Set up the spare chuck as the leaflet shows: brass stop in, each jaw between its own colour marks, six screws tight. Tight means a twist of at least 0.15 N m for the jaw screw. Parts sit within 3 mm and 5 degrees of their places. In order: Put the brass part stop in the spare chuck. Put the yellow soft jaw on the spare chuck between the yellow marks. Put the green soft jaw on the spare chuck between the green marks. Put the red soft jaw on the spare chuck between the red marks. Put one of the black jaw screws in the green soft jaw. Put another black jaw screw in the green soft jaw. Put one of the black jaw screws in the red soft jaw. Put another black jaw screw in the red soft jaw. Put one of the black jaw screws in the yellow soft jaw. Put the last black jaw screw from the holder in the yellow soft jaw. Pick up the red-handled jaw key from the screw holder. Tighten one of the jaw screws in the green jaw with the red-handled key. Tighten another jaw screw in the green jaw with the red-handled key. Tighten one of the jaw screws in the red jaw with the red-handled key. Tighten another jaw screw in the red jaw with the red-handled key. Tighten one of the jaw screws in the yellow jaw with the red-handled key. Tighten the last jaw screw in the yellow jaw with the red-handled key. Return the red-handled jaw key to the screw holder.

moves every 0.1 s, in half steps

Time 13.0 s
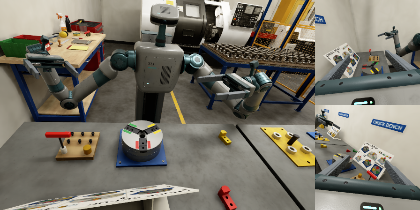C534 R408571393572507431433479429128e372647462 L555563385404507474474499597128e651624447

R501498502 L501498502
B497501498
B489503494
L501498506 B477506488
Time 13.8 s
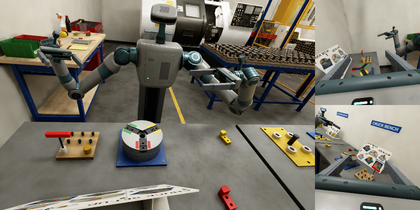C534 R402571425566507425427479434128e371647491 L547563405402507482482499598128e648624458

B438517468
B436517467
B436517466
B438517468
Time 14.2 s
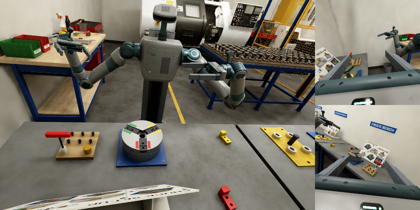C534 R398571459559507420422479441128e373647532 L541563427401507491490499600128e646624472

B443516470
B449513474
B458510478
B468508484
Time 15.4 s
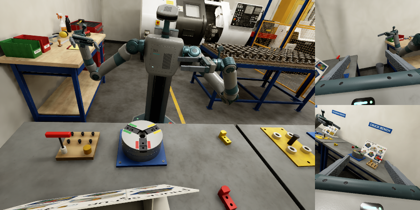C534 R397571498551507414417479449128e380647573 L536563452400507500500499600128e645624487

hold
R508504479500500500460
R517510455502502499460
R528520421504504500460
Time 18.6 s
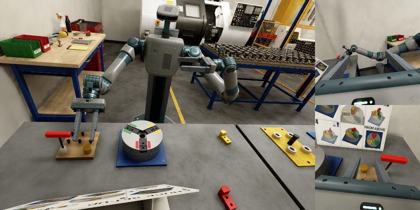C534 R440620354509550414401500489050e420627485 L536564452400507500500499600128e645624487

hold
hold
hold
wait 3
R498496505
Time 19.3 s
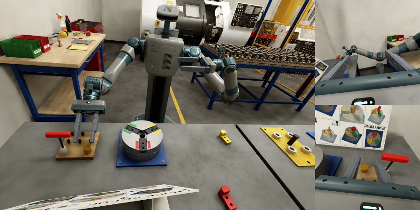C534 R440621354509550414401500489050e420628485 L536564452400507500500499600128e645624487

hold
hold
hold
hold
R503510501
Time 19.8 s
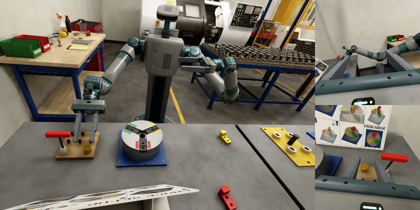C534 R440621354509550414401500489050e420628485 L536564452400507500500499600128e645624487

R507522501
R511534499
R511534499
R506528499
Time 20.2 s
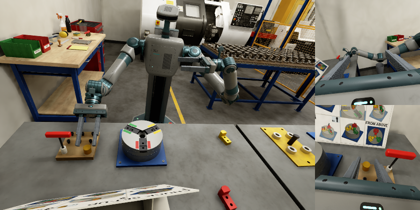C534 R441626354509550414401500489050e421630486 L536564452400507500500499600128e645624487

R503522501
R499512503
hold
hold
hold
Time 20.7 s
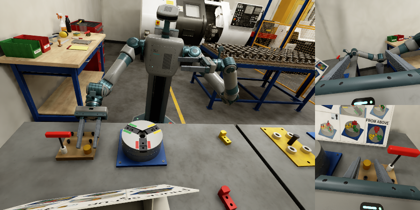C534 R442629354509550414401500489050e421632487 L536564452400507500500499600128e645624487

R499498503500500500460
R499498503500500500460
R499498503500500500460
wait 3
R499488503
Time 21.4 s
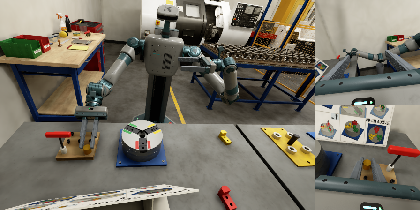C534 R442629354509550414401500489029e421632487 L536564452400507500500499600128e645624487

R499478503
R499458503
R503440503
R519424509500494500500
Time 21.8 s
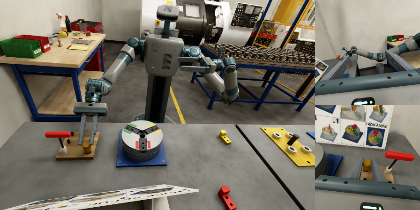C534 R442622354509550414401500489029e421629486 L536564452400507500500499600128e645624487

R544414515499488498500
R575420525500478500500e516470477
R600428531498472501500
R618440536498466501500
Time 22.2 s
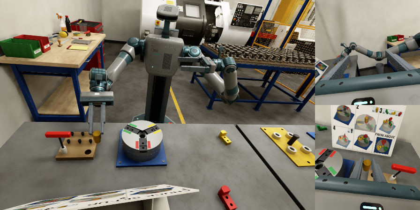C534 R455609357520550416403500477029e422624482 L536564452400507500500499600128e645624487

R625448537500464500500
R628456540499462498500
R629460542500462500500
R627466541499464498500e539490480
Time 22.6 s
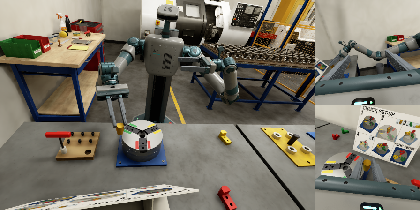C534 R477602364538550422410500456029e426621479 L536564452400507500500499600128e645624487

R621474539500466500500
R604492536500472500500
R586502529498478501500
R556516521
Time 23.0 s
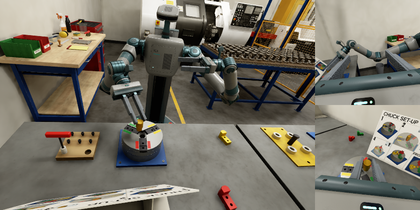C534 R495601369549551429418499443029e432620476 L536564452400507500500499600128e645624487

R530522513499494498500
R510518508
hold
hold
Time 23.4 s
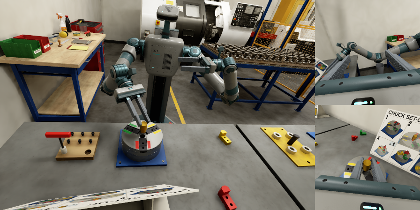C534 R498604370551550430419500441029e434623477 L536564452400507500500499600128e645624487

hold
R497506503
R495514504
R495522504
R497522503
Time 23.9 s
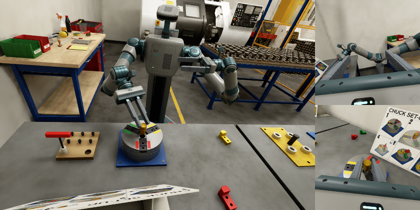C534 R497607370551550430419500441029e433625478 L536564452400507500500499600128e645624487

R499528503
R499534503
R497534503
R497530503
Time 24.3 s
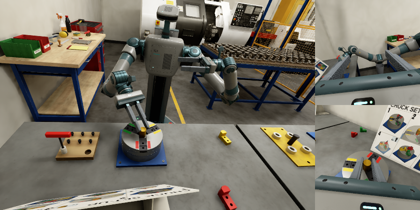C534 R497613370551550430419500441029e433628480 L536564452400507500500499600128e645624487

R499522503
R499514503e509512505
R499506503
hold
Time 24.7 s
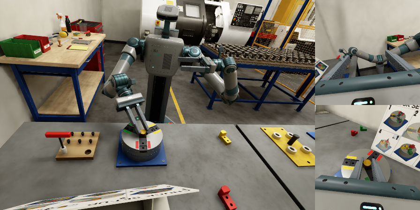C534 R497616370551550430419500441029e434630481 L536564452400507500500499600128e645624487

hold
R499500503500500500517
hold
hold
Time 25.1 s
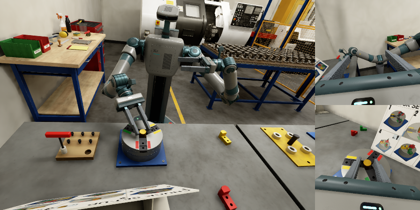C534 R497616370551550430419500441046e434631481 L536564452400507500500499600128e645624487

hold
R496498502
hold
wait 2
R499474503 L515510489499500498460
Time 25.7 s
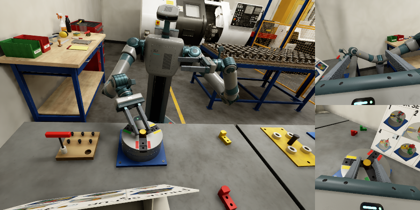C534 R497616370551550430419500441046e434630481 L536564452400507500500499600128e645624487

R494452507 L532524474500498496460
R471436524500498500500 L558542454501494488460
R442438546500496500500 L575556439502490481472
R415452568501494502500 L586564428504486476500
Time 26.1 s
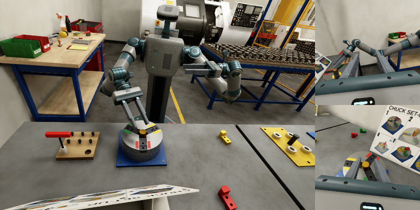C534 R493608373551550430419500441046e430627480 L545570445401512498497498600060e649624490

R400470579501494502500e418506538 L588568424505486473500
R393484584503492501500e416512547 L591570421506484471500
R393492584503492501500e415514555 L594572422505484469500
R392494585503492501500e412512558 L594572422505482469500
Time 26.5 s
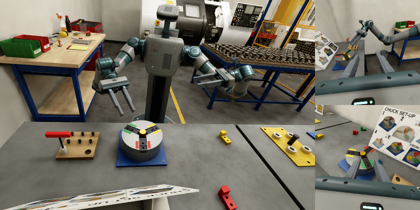C534 R476604387553551432422499438046e415628488 L561582431405528490488496599060e655619494

R392498587503492501500e414510562 L594572422504482470500
R391500588503492501500e416508565 L594572422504482470500
R392500587503492501500e417504569 L596572421504482470500
R392500587503492501500e421502572 L596574423504482470500
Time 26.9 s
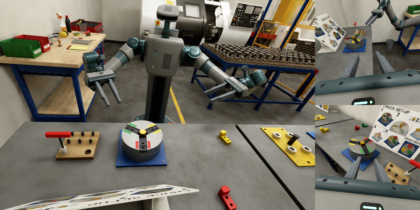C534 R460604399555552435424499435046e400630500 L575593419411542483479496598060e659614495

R392498585503492501500e424498574 L595574423504482470500
R393498584503492501500e429496575 L592576427504482470500
R398500580503492501500e435494574 L585576430503482472500
R410500572503492501500e444492565 L571574443503486477500
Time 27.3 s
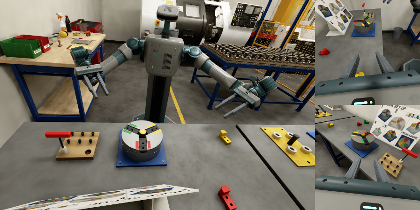C534 R440604415558553438427500432046e387630513 L593608404423559475468498595060e659610494

R423498562e457494555 L554568455501490484500
R443498548 L534558473500494491500
R459500534 L517546485
R476498520 L506528495
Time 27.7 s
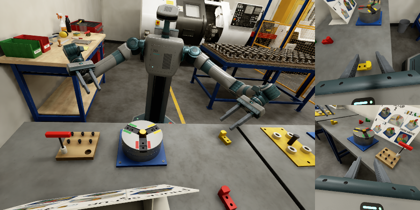C534 R429604424559554440428500430046e381629522 L601619398428564472464500593060e659611494

L502510499499498498500
hold
hold
hold
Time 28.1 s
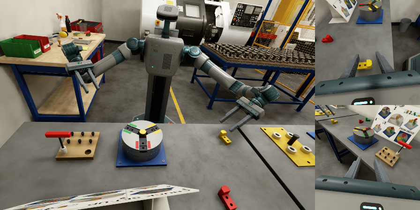C534 R427604425559554440429500430046e380629523 L601621397429564472463500593060e659612494

hold
hold
L500496504
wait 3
L499518503500502500500
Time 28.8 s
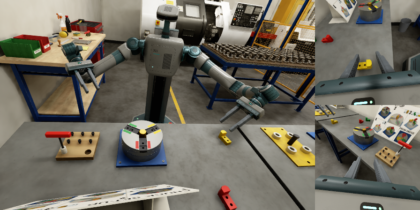C534 R427604425559554440429500430046e380629523 L601621398429564472463500593060e659611494

L497538503500504500500
L497554503
L499554503
L501546502500502500500
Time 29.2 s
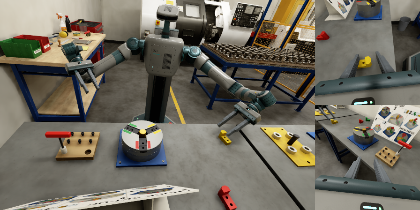C534 R427604425559554440429500430046e380629523 L601630398428564473465500594060e659615495

L501534502
L499520503
hold
hold
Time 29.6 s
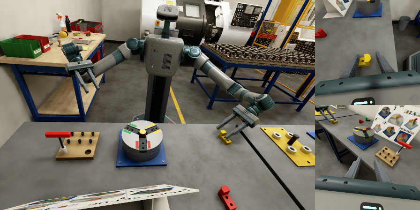C534 R427604425559554440429500430046e380629523 L601633398428564474465500594060e658617496

hold
L501496502500500500460
L501496502500500500460
L501498502500500500460
L499498503500500500475
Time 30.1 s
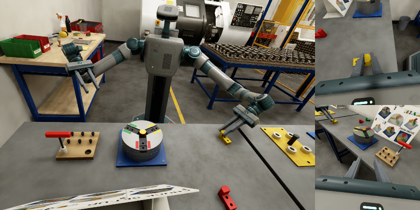C534 R427604425559554440429500430046e380629523 L601633398428564474465500594021e658616496

hold
hold
L495476504
L487452506500496500500
L462426509498486501500
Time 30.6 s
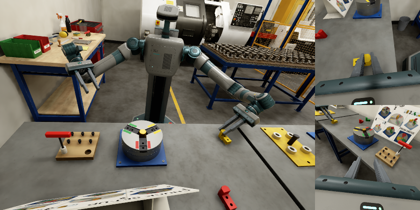C534 R427604425559554440429500430046e380629523 L600630398428564473465499594021e658615496

L436418514498474501500
L413422516497462503500
L405430517497452503500e505500506
L401438519498446505500e494506496
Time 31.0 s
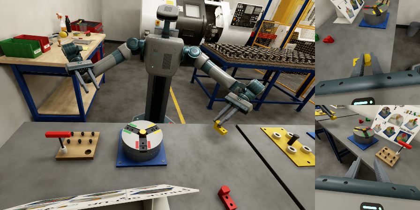C534 R427604425559554440429500430046e380629523 L588618400435564459447500585021e661613497

L401442519498444505500
L400446517498444505500
L399448516497444503500
L398452512497444503500
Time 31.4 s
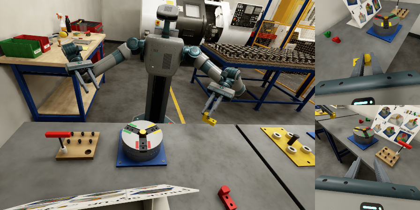C534 R427604425559554440429500430046e380629523 L573610402449563441424500565021e655614491

L399454505495444504500
L400458498495444504500
L399460491496444502500
L398464483496442502500e346452390
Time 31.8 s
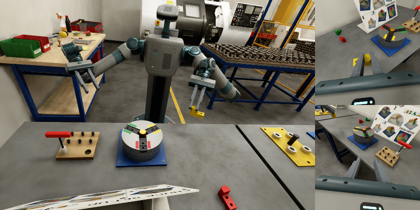C534 R427604425559554440429500430046e380629523 L553602402473561425406500533021e635613473

L398470474498442501500e355414400
L401476466496442502500e361392414
L406480459496444500500e359384428
R502498504 L409484451496444500500e352382442
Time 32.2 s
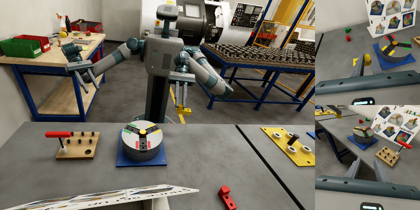C534 R427604425559554440429500430046e380629523 L537598398497560420400500503021e610597457

L413490445496444500500e346380456
L415494440497444499500e341384470
L419500438497446499500e331392487
L425504442497450499500e332406503
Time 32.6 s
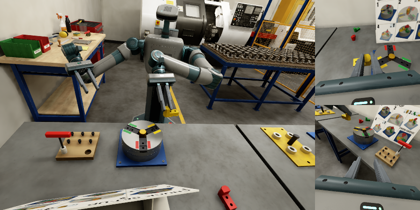C534 R427604425559554440428500430046e380629523 L520597386529558423406501465021e582577451

L429508447496454502500e331424516
L434516453496464502500e344448525
L439524458499474503500e356466531
L455532468499486503500e394480527
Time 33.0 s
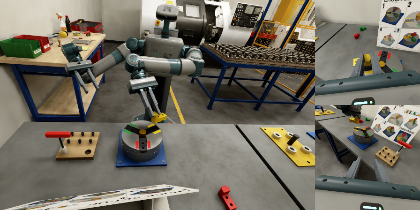C534 R427604425559554440428500430046e380629523 L507599377547556432418501443021e555565455

L474536481e433496518
L490530492501500502500e466506507
hold
hold
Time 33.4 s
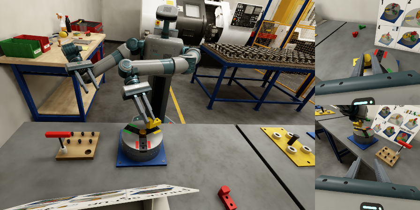C534 R427604425559554440429500430046e380629523 L504604374549556433419500441021e547564457

hold
L502500504500500500500
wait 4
L503498503
L505498502
